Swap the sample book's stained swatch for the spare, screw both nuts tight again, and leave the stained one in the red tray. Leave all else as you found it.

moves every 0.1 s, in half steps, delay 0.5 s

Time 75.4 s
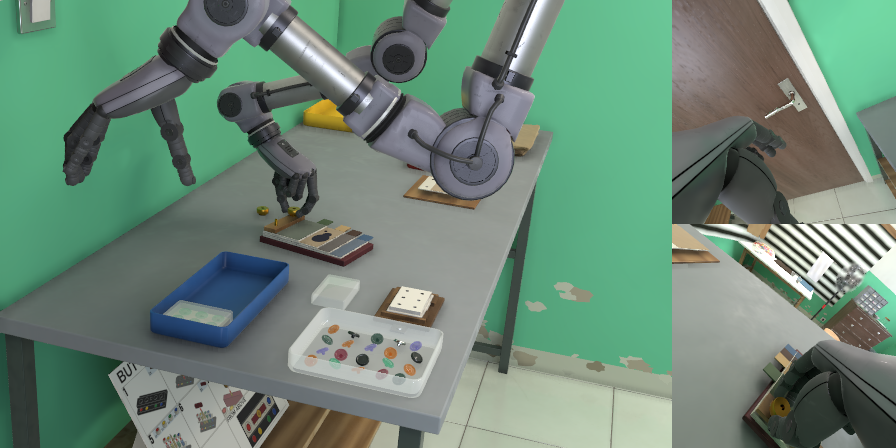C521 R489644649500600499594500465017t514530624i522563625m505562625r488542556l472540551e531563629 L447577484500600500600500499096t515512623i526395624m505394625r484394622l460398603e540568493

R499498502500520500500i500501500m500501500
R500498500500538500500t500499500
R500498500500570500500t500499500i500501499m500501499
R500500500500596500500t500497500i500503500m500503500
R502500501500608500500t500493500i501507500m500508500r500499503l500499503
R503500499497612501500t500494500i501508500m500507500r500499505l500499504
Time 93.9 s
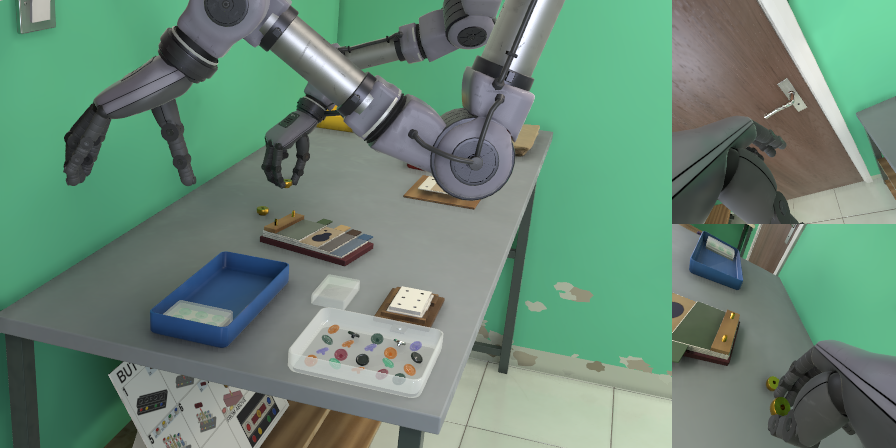C521 R483643683501600499413500451017t515531624i522563625m505563625r488543556l472540551e563553665 L447577484500600500600500499096t515512623i526395624m505394625r484394622l460398603e540568493

R500512500
R500508500
R500502500
hold
hold
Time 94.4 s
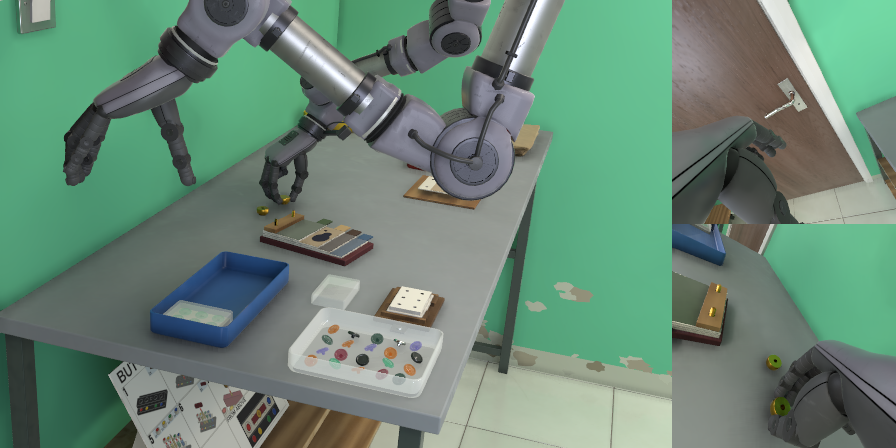C521 R483652685500600499410500456017t515531624i522563625m505563625r488543556l472540551e557555661 L447577484500600500600500499096t515512623i526395624m505394625r484394622l460398603e540568493

R500500500t502510497i499492497m500497499
Rt501504499i500497499m500499500
Rt500499500i500501500m500501500
hold
Rt500499500i500501500m500501500
Ri500501500m500501500
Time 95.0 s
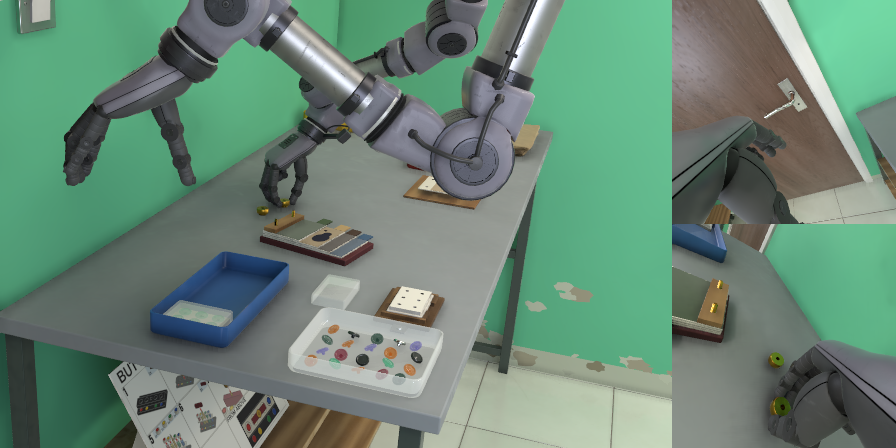C521 R483653685500600500410500456017t515531624i522563625m505563625r488543556l472540551e556556661 L447577484500600500600500499096t515512623i526395624m505394625r484394622l460398603e540568493

Rt500497500i500503500m500504500
Rt500493500i501507500m500507500r500499503l500499502
Rt500493500m500507500r500499505l500498505
Rr500499505l501498506
Ri500502500r500499505l500499505
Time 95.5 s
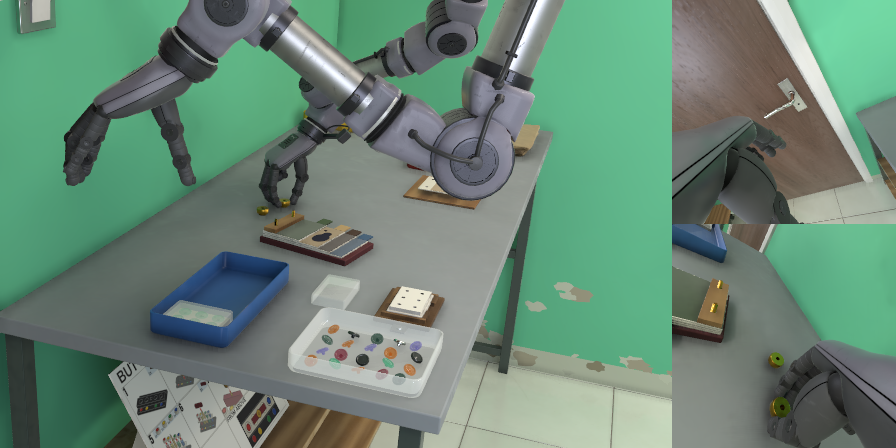C521 R483653685500600500410500456021t514529624i522565625m505565625r488543556l472540551e556556661 L447577484500600500600500499096t515512623i526395624m505394625r484394622l460398603e540568493

Rr500499504l500500504
R500496500r500498504
R500480500r500499503
R500460500
R501440494
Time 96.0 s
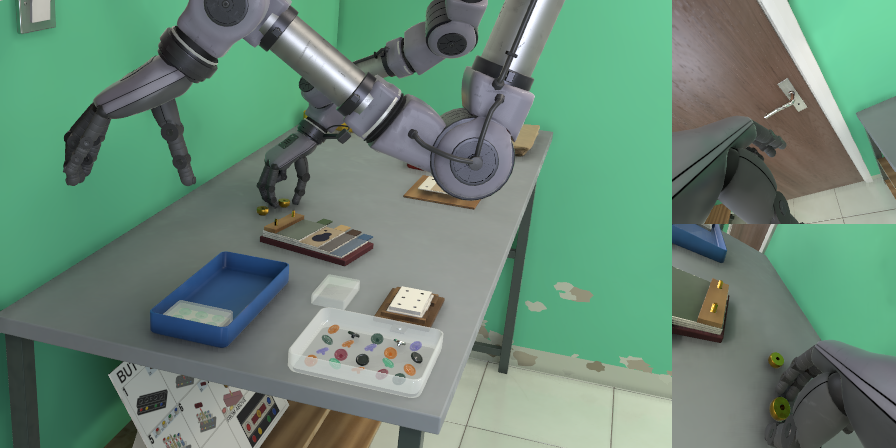C521 R483653685500600500410500456035t514522624i523572625m505572625r488542561l473538556e556556661 L447577484500600500600500499096t515512623i526395624m505394625r484394622l460398603e540568493

R500434482
R502450465
R501476458
R502494470
hold
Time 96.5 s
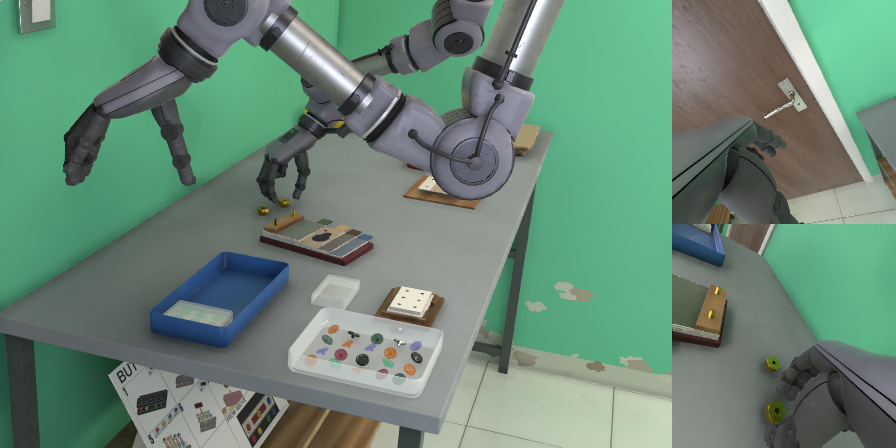C521 R483647684500600500410500456036t514521624i523572625m505573625r489540566l473538559e563554664 L447577484500600500600500499096t515512623i526395624m505394625r484394622l460398603e540568493

R500500500
hold
hold
hold
Rt500499500i500502500m500499499
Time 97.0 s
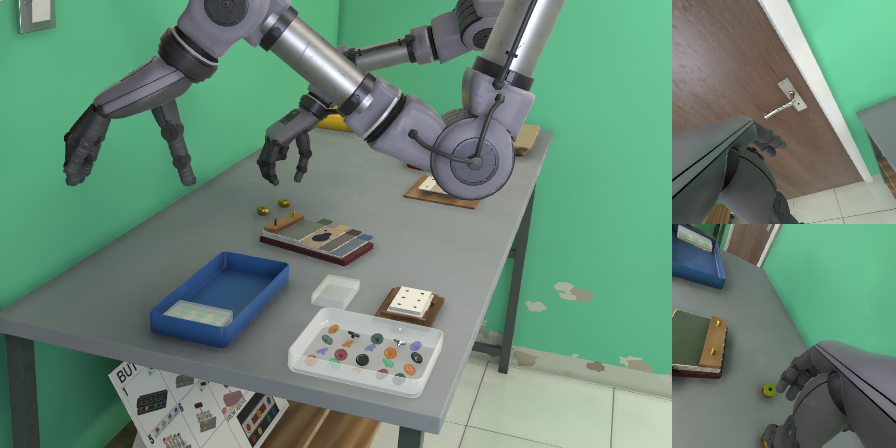C521 R483638677500600500410500456036t514521624i523572625m505573625r489540566l473538559e571552665 L447577484500600500600500499096t515512623i526395624m505394625r484394622l460398603e540568493

Rt501492501i501510502m500490494
Rt500480502i502521502m500475477
Rt501472500i503527500m500474462
Rt500474497i502522497m500482459
Rm500493474
Rm500500487
Rm500500495
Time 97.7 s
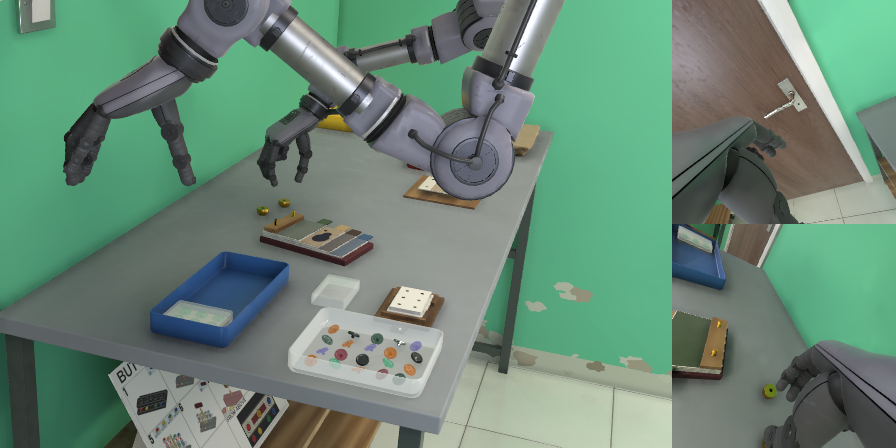C521 R483638677500600500410500456043t515514626i524582627m505561618r489540566l473538559e571552665 L447577484500600500600500499096t515512623i526395624m505394625r484394622l460398603e540568493

hold
hold
R500502487500514500500t500509502i500499500m500500499
R501502471500530500500t500512502i499496500
R503502453500544500500t500515501i499493499
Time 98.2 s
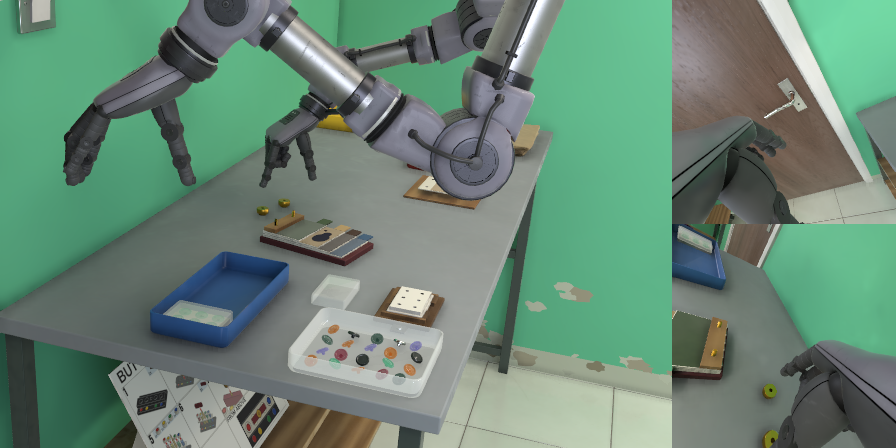C521 R483638677500600500410500456069t515488623i525600626m505544576r489540566l473538559e571552665 L447577484500600500600500499096t515512623i526395624m505394625r484394622l460398603e540568493

R503500444500554500500t500512496i499495499
R503500435502564501500t501510492i500497498
R502500429502568501500t501509488i500497497
R502500429502568501500t500509487i499494493
R501500431502568501500t500510491i500491489
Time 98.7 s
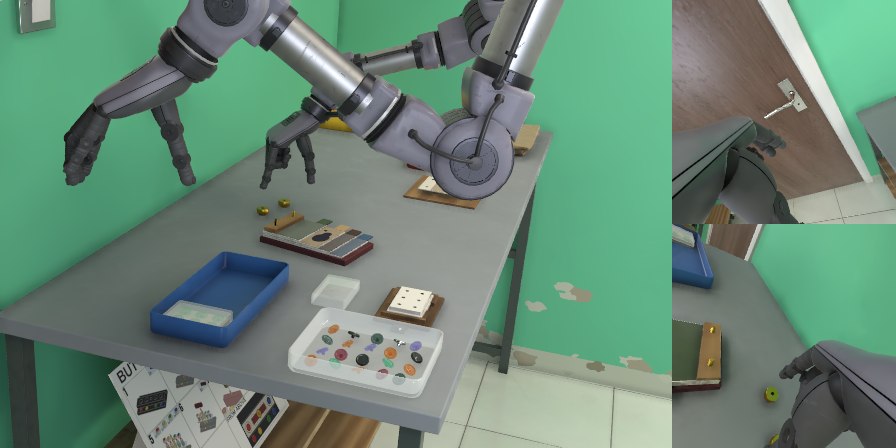C521 R483638672501600499403501474055t515499625i525594628m505544574r489540566l473538559e576556660 L447577484500600500600500499096t515512623i526395624m505394625r484394622l460398603e540568493

R502502434502566501500t500510495i500490486
R502502438502558501500t500504499i499490490
R503510450501548498500t500503500i499490495
R500516464501534498500t500503500i500500501
R499512484500516500500t500507498i500498498m500500498r500500498l500500499
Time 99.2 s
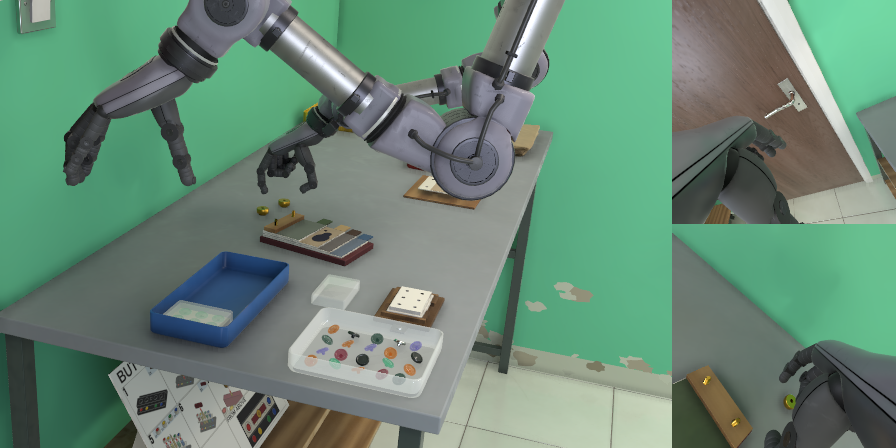C521 R484638655500600499406500533033t515515610i524584620m505544574r489540566l473538559e584567633 L447577484500600500600500499096t515512623i526395624m505394625r484394622l460398603e540568493

Rt500501500i500498499m500499500r500499500l500499500
Rt500500499i500494498m500500499r500500499
R500500500500500500500t500501499i499493498m500500498r500500498l500500498
Rt500498500i500500501m500500501r500500501l500500501
R500504500l500500501
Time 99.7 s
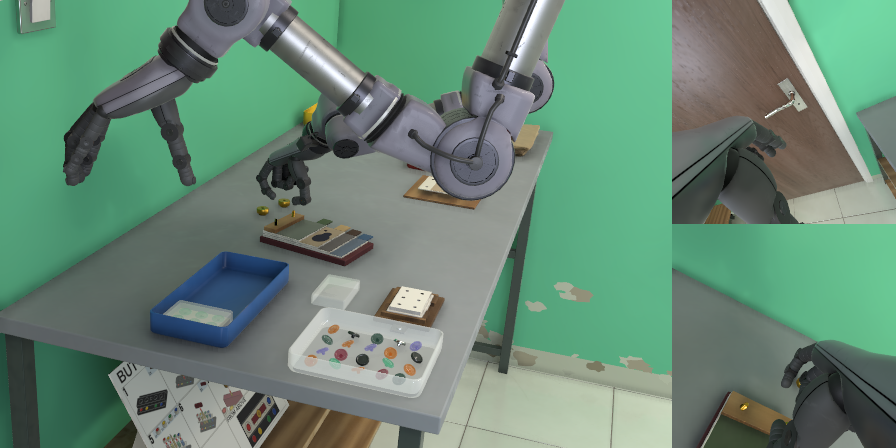C521 R484640643500600500424500565021t516523608i523575611m505544574r489540566l473538559e581570615 L447577484500600500600500499096t515512623i526395624m505394625r484394622l460398603e540568493

R500518500i500503501m500500502r500500502
R498534499t500499501
R499542497
R499540497
R501532498
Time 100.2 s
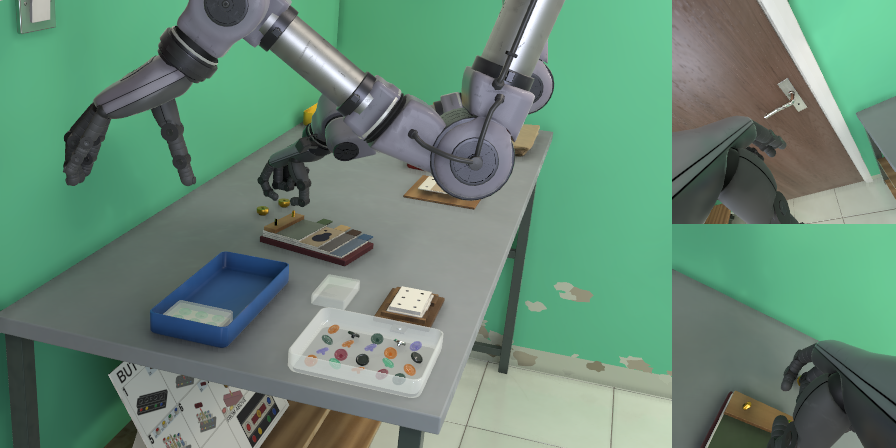C521 R484641643500600500424500565018t516523608i523570610m505543574r489540565l473537559e581570615 L447577484500600500600500499096t515512623i526395624m505394625r484394622l460398603e540568493

R500522500
R500512500
hold
hold
Rt500504500i500497500
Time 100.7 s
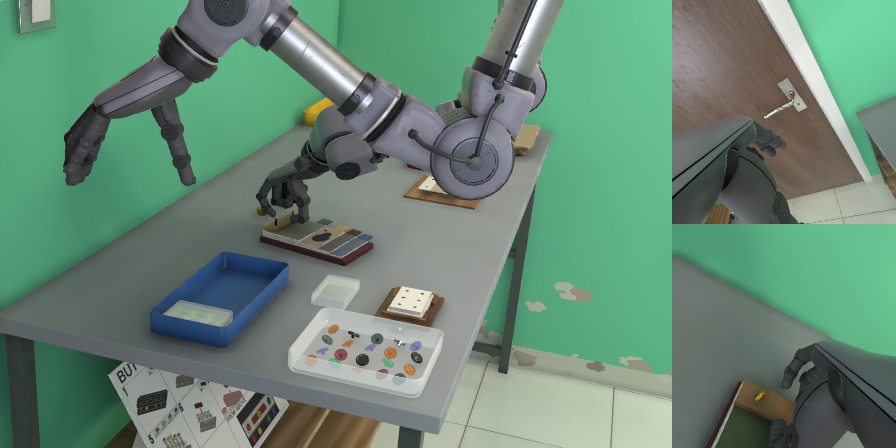C521 R484650643500600500424500565020t516522609i523571609m505543574r489540566l473537560e577571614 L447577484500600500600500499096t515512623i526395624m505394625r484394622l460398603e540568493

Rt500505500i500495500
hold
Ri500495500
Ri500496500
Rt500496500i500498500
Rt500500499i500497499m500500499r500500499l500500499
Rt501505498i500494497m500500497r500500497l500500498
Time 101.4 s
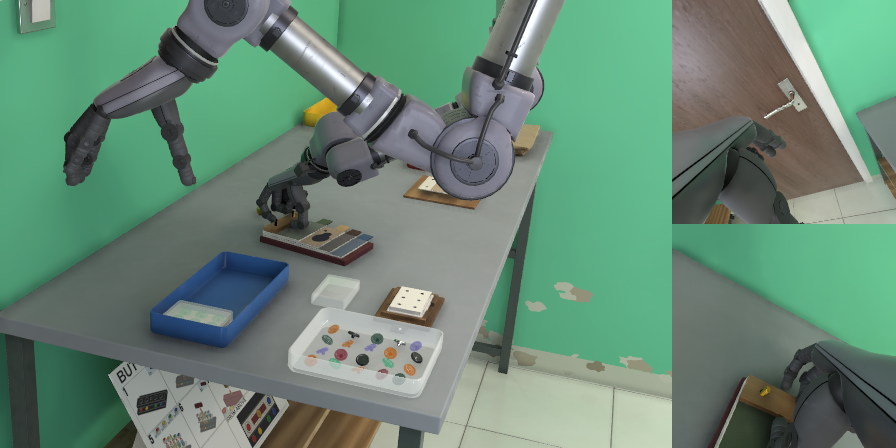C521 R484651643500600500424500565015t516525608i523567609m505543574r489540566l473537560e577571614 L447577484500600500600500499096t515512623i526395624m505394625r484394622l460398603e540569493

Rt501509498i500492496l500500497
Rm500500497r500500497
Rt500509498i499490496m500500497r500500497l500500498
Rm500500497l500500498
Rm500500497r500500497l500500498
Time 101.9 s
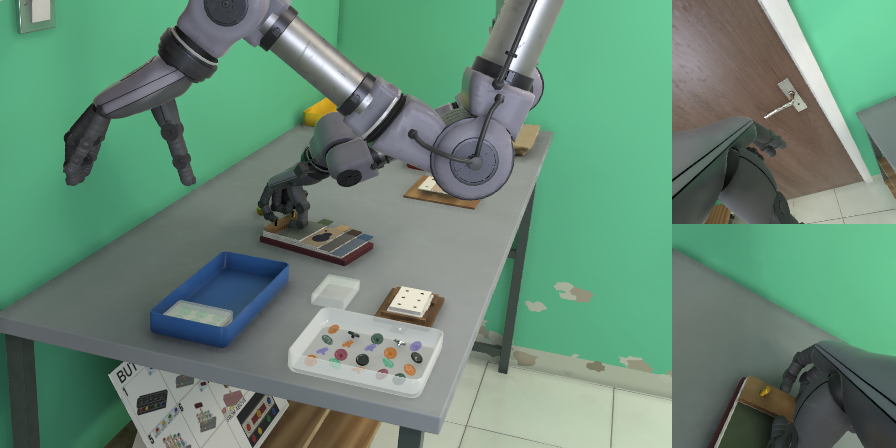C521 R484652643500600500424500565013t516526607i522564609m505543573r489540565l473537559e577571614 L447577484500600500600500499096t515512623i526395624m505394625r484394622l460398603e540569493

Rt501509497m500500497r500501497l500500498
hold
Ri499489495m500500497r500501497l500501498
R500496500
R500486500
R499478502m500501498r500501499l500501498
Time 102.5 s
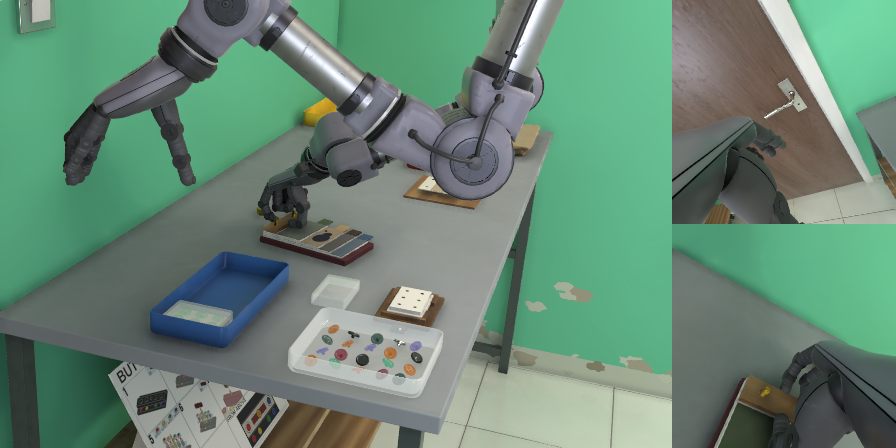C521 R484651643500600500424500565011t515527608i522563610m505543568r489540560l473537555e577571614 L447577484500600500600500499096t515512623i526395624m505394625r484394622l460398603e540568493

R499474502
R499474502
R500472500
R498468508t502511496i499489494m500501499r500501500l500501500
R496460522501502498500
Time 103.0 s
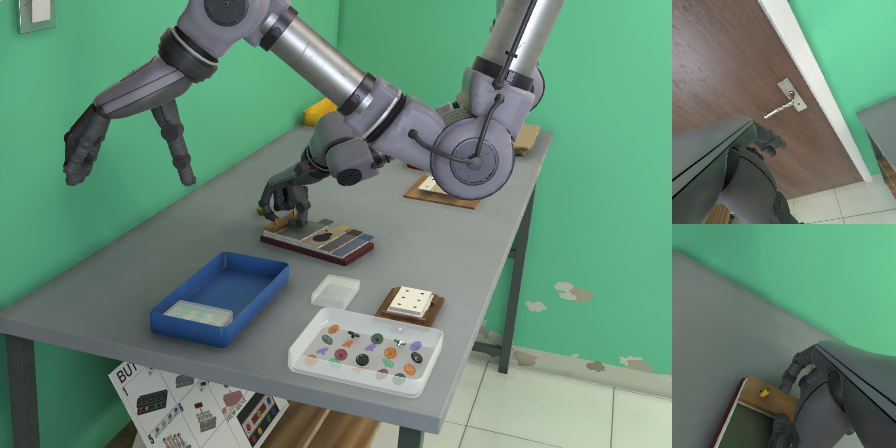C521 R484650643500600500424500565011t515527608i522563610m505543565r488541557l473538553e578571614 L447577484500600500600500499096t515512623i526395624m505394625r484394622l460398603e540569493

R490462551501504498500
R485480580500506500500
R480494604500508500500
R479500610500508500500
R481510602500508500500
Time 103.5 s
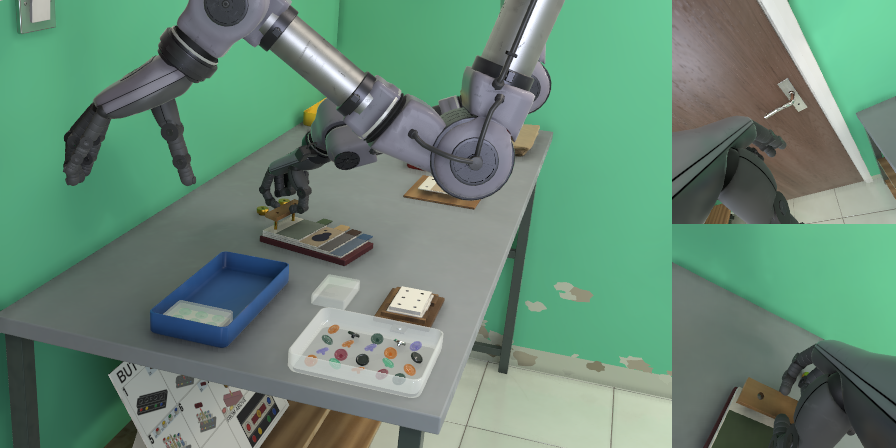C521 R484642644500600500424500565011t515527608i522562610m505545563r488543556l472539551e580570616 L447577484500600500600500499096t515512623i526395624m505394625r484394622l460398603e540568493

R484530586502506501500
R489548559502506501500
R493558532
R497552510
R502538501
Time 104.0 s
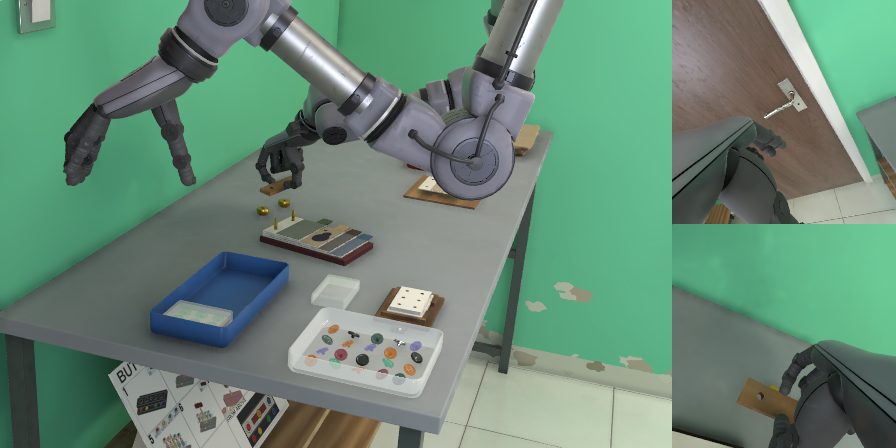C521 R480639668500600500428500570012t515527609i522562610m505545562r488543556l472540551e573568635 L447577484500600500600500499096t515512623i526395624m505394625r484394622l460398603e540568493

R500524500
R500516500
R498510499
hold
hold
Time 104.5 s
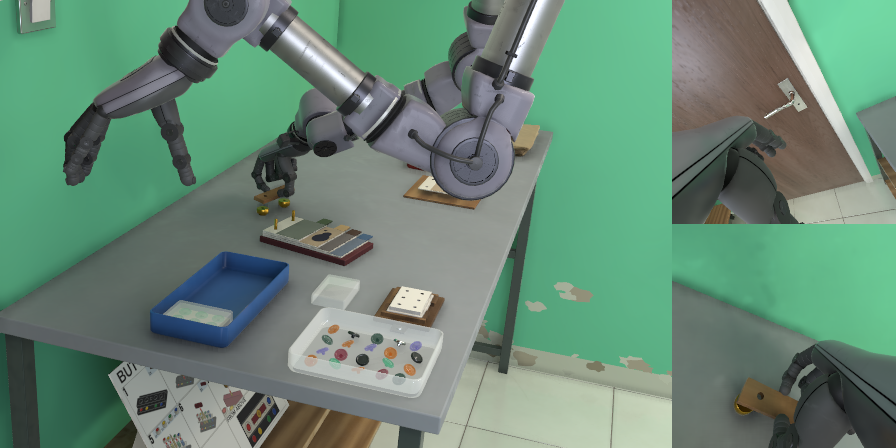C521 R477651679500600500431500572012t515527609i522562610m505545562r488543556l472540551e564568637 L447577484500600500600500499096t515512623i526395624m505394625r484394622l460398603e540568493

hold
hold
R500500500
hold
hold
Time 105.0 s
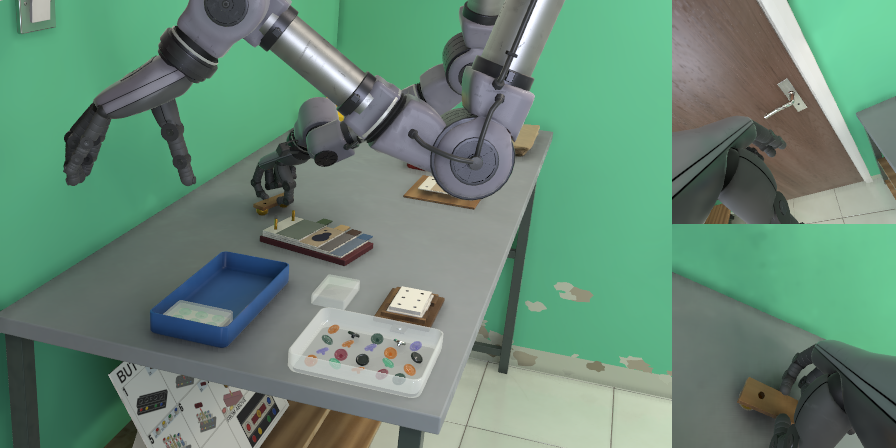C521 R477653679500600500431500572012t514527607i522562610m505545562r488543556l472540551e563568636 L447577484500600500600500499096t515512623i526395624m505394625r484394622l460398603e540568493

R501502498
hold
R500500500
Rt504511496
hold
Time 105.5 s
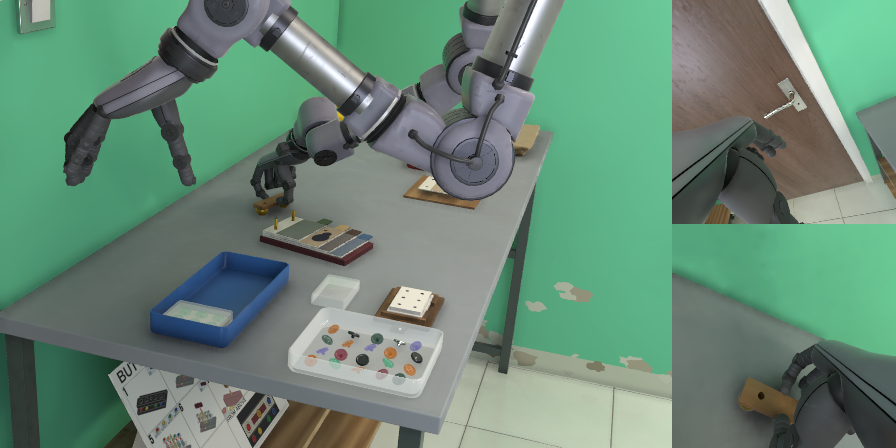C521 R477653679500600500431500572012t514527608i522562610m505545562r488543556l472540551e563568636 L447577484500600500600500499096t515512623i526395624m505394625r484394622l460398603e540569493

hold
Rt502508498i499493497
Rt500502499i500498499
Rt499500500i500501500
Rt500499500
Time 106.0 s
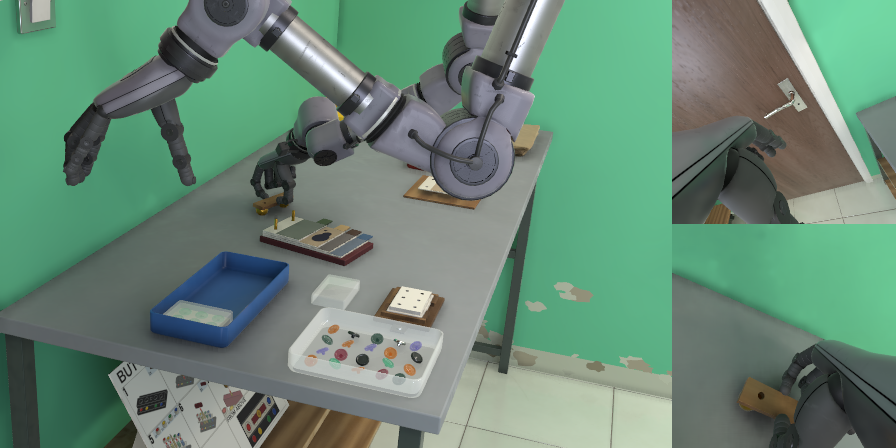C521 R477653679500600500431500572012t515527608i522562610m505545562r488543556l472540551e563568636 L447577484500600500600500499096t515512623i526395624m505394625r484394622l460398603e540568493

Rt500498500i500501500
Ri500501500
Rt500495500i500504500
Rt500495500i500507500m500499504r500498504l500499503
Rt501497500m500499506r500499505l500499504
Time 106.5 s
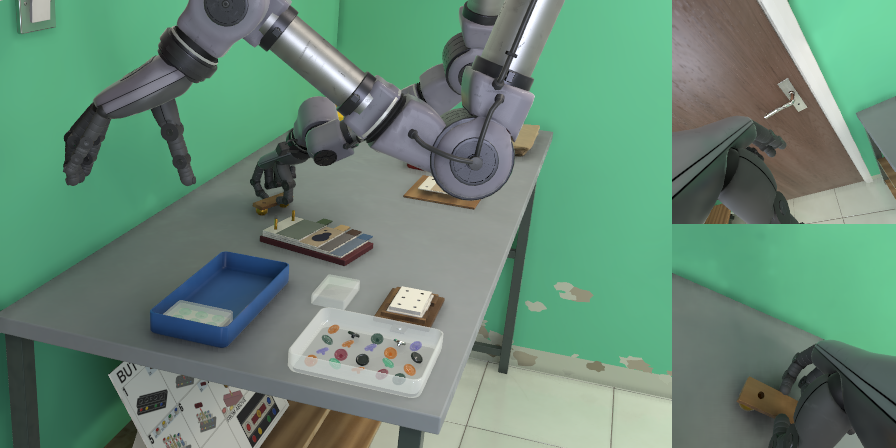C521 R477653679500600500431500572012t515527608i522563610m505545562r488543556l472540551e563568636 L447577484500600500600500499096t515512623i526395624m505394625r484394622l460398603e540568493

Rt501500500r500499505l500499504
R500496500m500500506r500499505l500499505
R503484499i500500499m500500505r500499505
R505468498t500501500m500499505r500499504l500499503
R511448492l500499502
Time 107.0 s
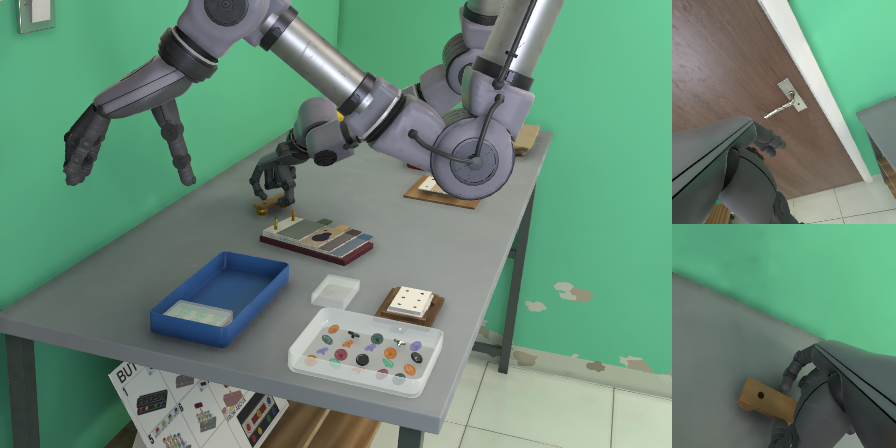C521 R477653679500600500431500572021t515521608i523569610m505544566r488542559l473539554e563568636 L447577484500600500600500499096t515512623i526395624m505394625r484394622l460398603e540568493

R520438478500498500500
R538448454498496499500m500500501
R556466436498494499500
R567486424500492500500
R570496418500492500500
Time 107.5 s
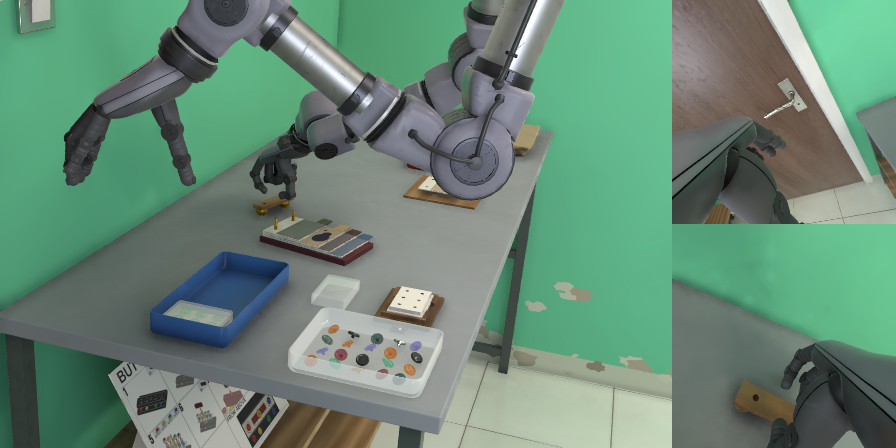C521 R478646678500600501431499572019t516523608i523570609m505543573r489541565l473538559e568568638 L447577484500600500600500499096t515512623i526395624m505394625r484394622l460398603e540568493

R568502422498492499500
R562504430498494499500
R546512449500496500500
R529514463500496500500
R512510484
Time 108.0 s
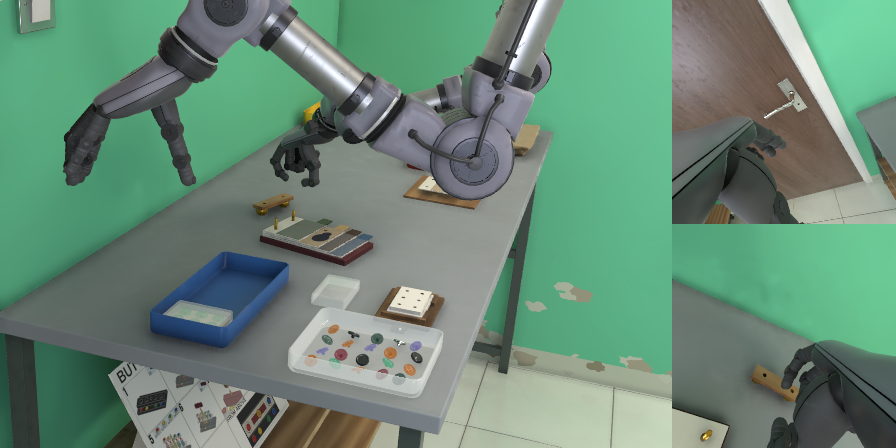C521 R492638662500600501427499568019t516523608i523570609m505543574r489540566l473537560e588566632 L447577484500600500600500499096t515512623i526395624m505394625r484394622l460398603e540568493

R504504497
hold
hold
hold
hold
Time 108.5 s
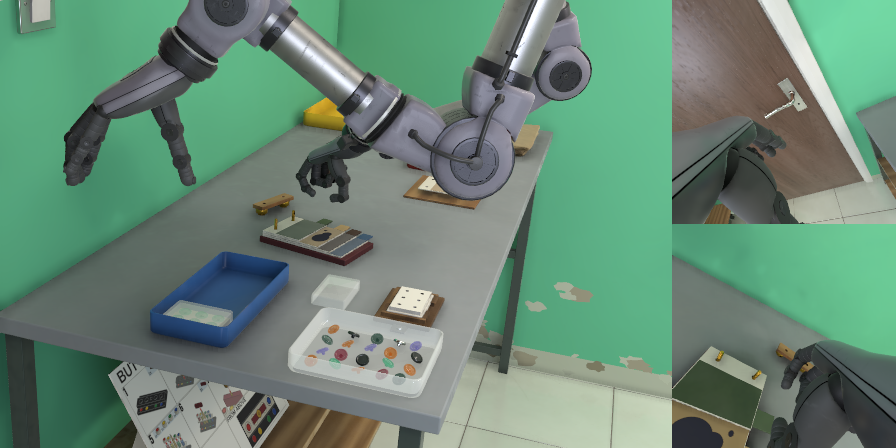C521 R503640650500600501424500565019t516523608i523570609m505543574r489540566l473537560e598565622 L447577484500600500600500499096t515512623i526395624m505394625r484394622l460398603e540568493

R498500499
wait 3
R500518500t500502500i500498500
R500538500t500501500i500499500
R500546500t500505499i499496499m500500498r500500499l500501498
R500544500t500501500i500498500m500500501r500500501l500501500
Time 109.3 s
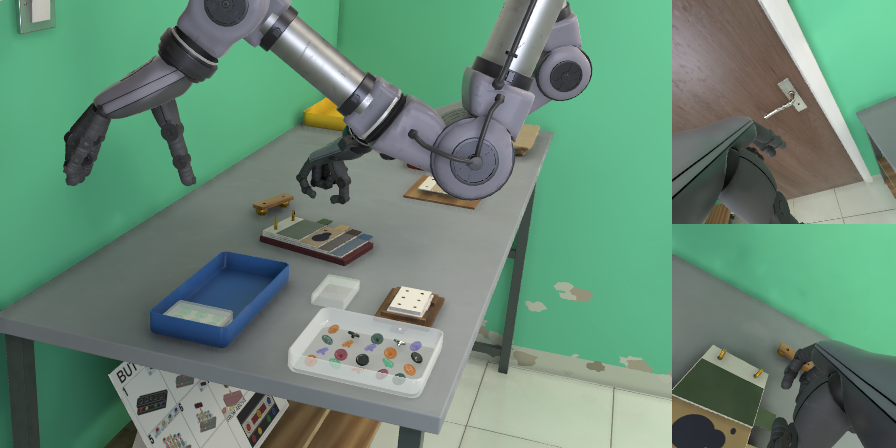C521 R503640650500600500424500565019t516523608i523570609m505543574r489540566l473537560e597565622 L447577484500600500600500499096t515512623i526395624m505394625r484394622l460398603e540568493

R500534500t500502499i500497499m500500499r500499500
R501524498t500498501i500500501m500500501l500500501
R500512500t500499500i500499500
Rt500499501i500501501
hold
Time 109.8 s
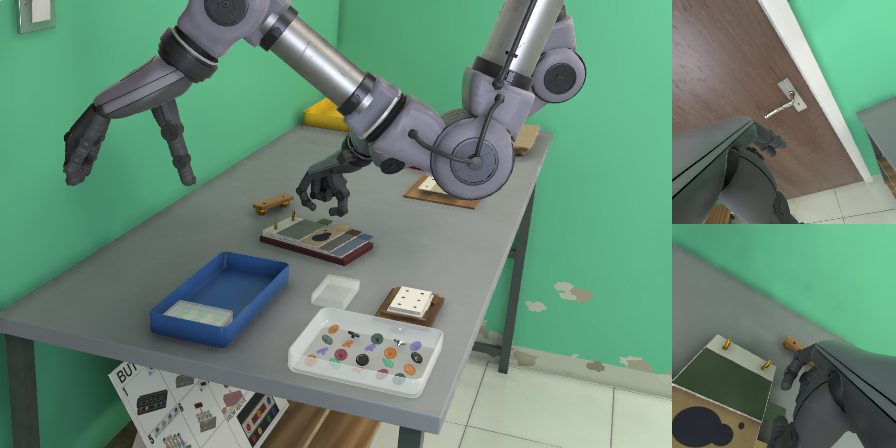C521 R503649650500600500424500565014t516526608i523567609m505543573r489540565l473538558e594566621 L447577484500600500600500499096t515512623i526395624m505394625r484394622l460398603e540568493

R500500500
Rt500502500i500498500
Rt500505500i500495500
Rt500505500
Ri500495500
Rt500502500i500495500
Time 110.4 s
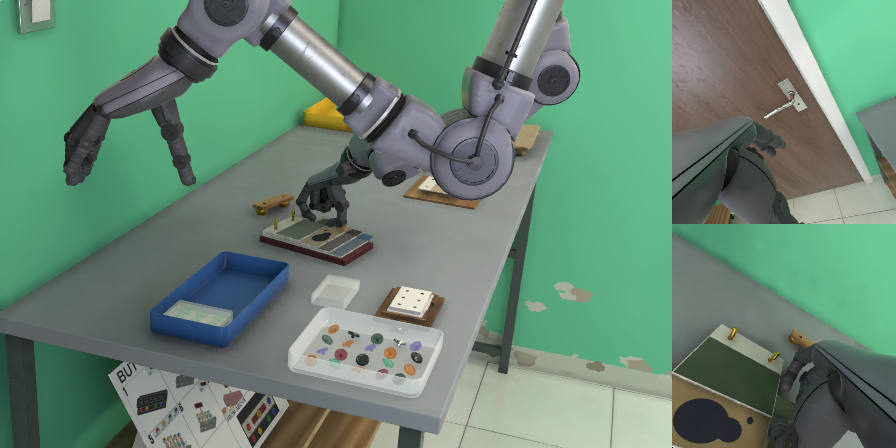C521 R503652650500600500424500565015t516525609i523567610m505543574r489540566l473538559e592567621 L447577484500600500600500499096t515512623i526395624m505394625r484394622l460398603e540568493

Rt500497500i500495500
Rt500498500i500499500
Rt501503498i500497498m500500499r500501499l500500499
Rm500500498r500501498l500500498
Rt501506498i500496498m500500497
Rt500504499r500500498l500500498
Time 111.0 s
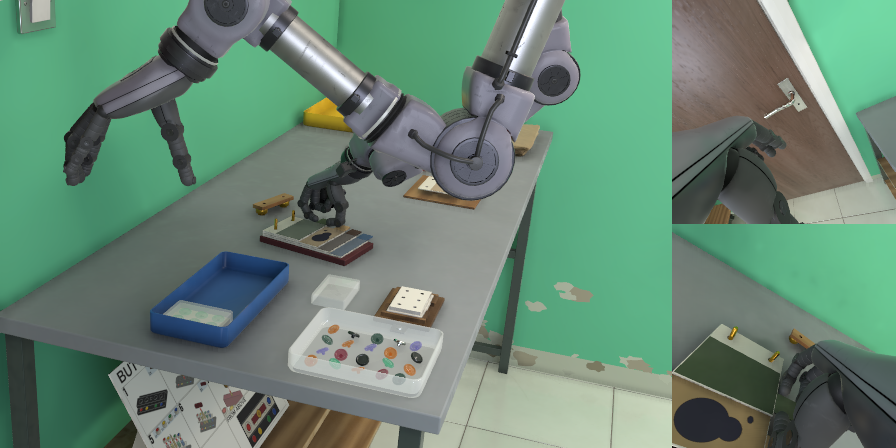C521 R503652650500600500424500565008t515529609i522561610m505543574r489540566l473538559e593567621 L447577484500600500600500499096t515512623i526395624m505394625r484394622l460398603e540568493

Rt500505499i499495498m500500498
Rt500506499i499494498m500500498r500500498l500500498
Rt501507498i500493497m500500498
hold
Rt501509497i499491495m500500498r500501499
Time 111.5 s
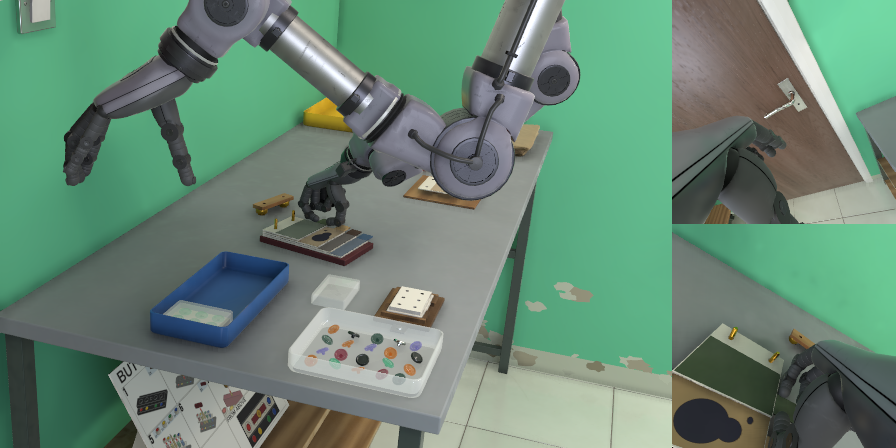C521 R503652650500600500424500565007t516529608i522559609m505544571r489541564l473538557e592567621 L447577484500600500600500499096t515512623i526395624m505394625r484394622l460398603e540568493

hold
Rt501510497i499490495r500501498l500501499
hold
Rt501511496i499489494m500500499l500501498
Rt501512495i499488493m500501498r500500499
hold
Rt502513494i499487492r500500499l500500499
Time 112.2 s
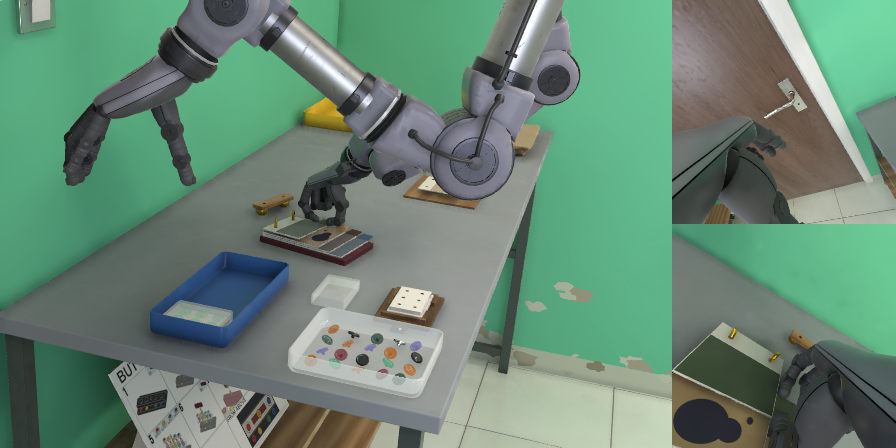C521 R503652650500600500424500565007t515529608i522559610m505544568r488541561l473538556e593567621 L447577484500600500600500499096t515512623i526395624m505394625r484394622l460398603e540568493

R502500501500502500500
R502498501t502515494i499486491m500500499r500501499
R500494500
R500488500t502516493i499485490m500500498r500501498l500501499
R500482500
R500480500t503517492i499484490l500501499
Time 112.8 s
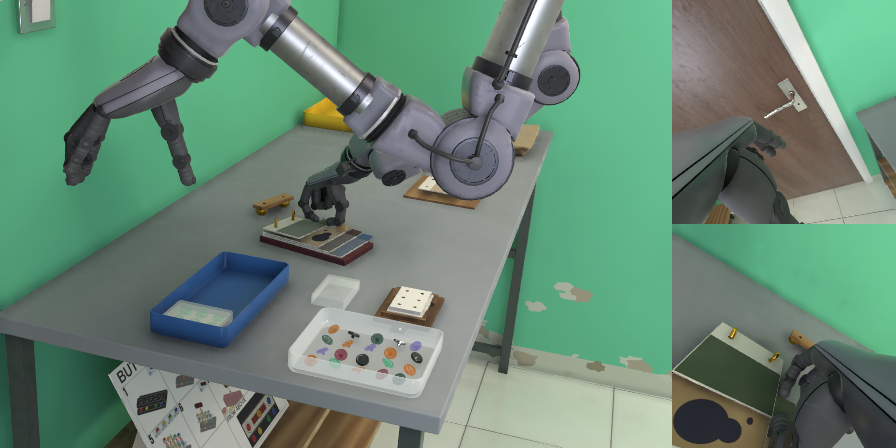C521 R503652650500600500425500566008t515529609i522559610m505545566r488542559l473539553e593567621 L447577484500600500600500499096t515512623i526395624m505394625r484394622l460398603e540568493

R500478500503500499500
R500476500
R500476500t503518492i499483489m500500499r500500499l500500499
R500484500
hold
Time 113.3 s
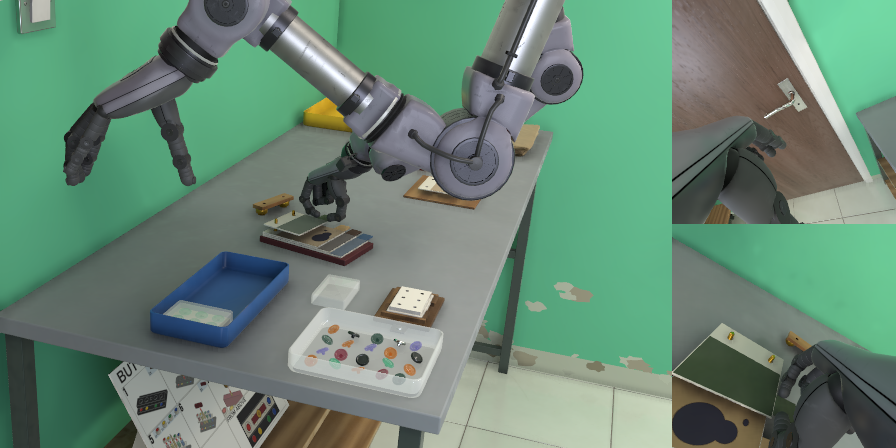C521 R503649650500600500425500566007t515529609i522559610m505545564r488543557l472540552e594566621 L447577484500600500600500499096t515512623i526395624m505394625r484394622l460398603e540568493

hold
hold
R497480505
R494462517
R485466548500502500500
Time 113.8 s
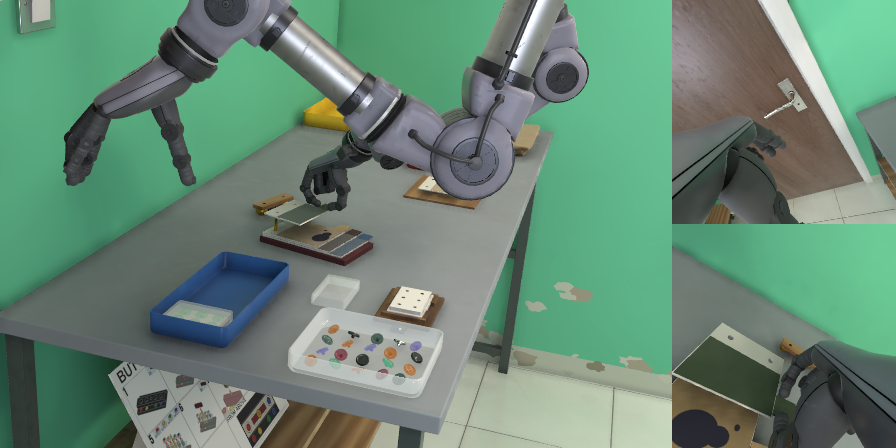C521 R503644650501600502425499566007t515529609i522559610m505545563r488543556l472540551e596566621 L447577484500600500600500499096t515512623i526395624m505394625r484394622l460398603e540568493

R477486578500504500500
R470494597500506500500
R466498604499506502500
R466502604499506502500
R469506598500504500500
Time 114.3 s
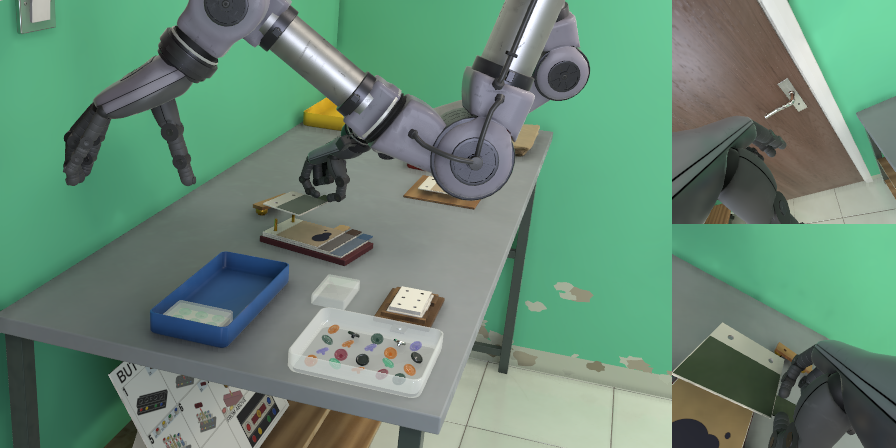C521 R501639654500600501425499566007t515529609i522559610m505545563r488543556l472540551e596565626 L447577484500600500600500499096t515512623i526395624m505394625r484394622l460398603e540568493

R474526579500504500500
R481544555
R492548525500502500500
R498538508
R500526500
